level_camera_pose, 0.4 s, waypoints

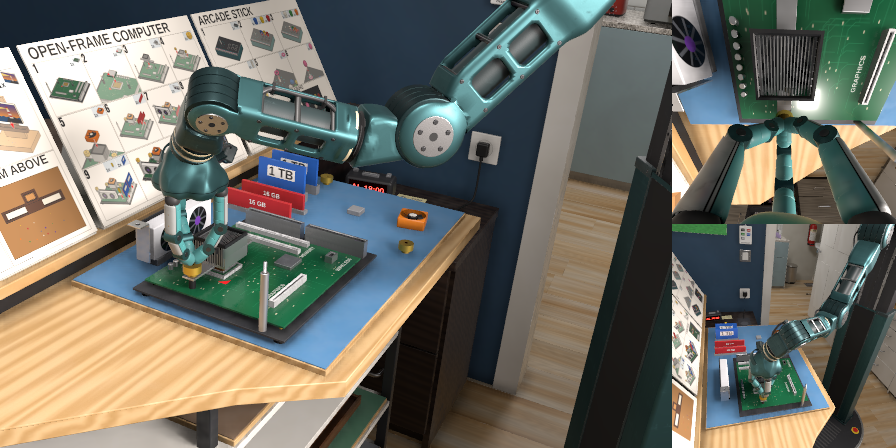R -165 474 918, 1 100 -1, 57 -1 -82, 0, tips 0 -7 153, 6 3 153, -6 3 153. Base. Camera 563, 3 41 91, 100 -7 0
R459619479501600499557499418000t500500500i500500500m500500500 B500500500

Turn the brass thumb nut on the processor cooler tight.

R459619480500600499599499488000t500503498i496497497m505497497
